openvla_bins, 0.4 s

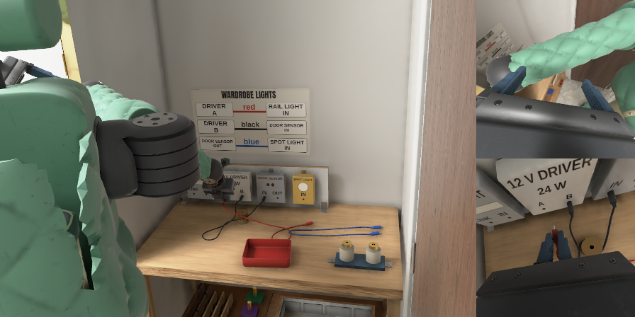R -48 147 1864, 22 50 84, 96 3 -28, 11. L -441 -152 1163, 89 34 31, 2 64 -77, 110. Base. Camera 893, -7 -93 -36

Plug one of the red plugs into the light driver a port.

122 132 158 127 126 128 0 129 128 129 128 128 128 255 128 128 128
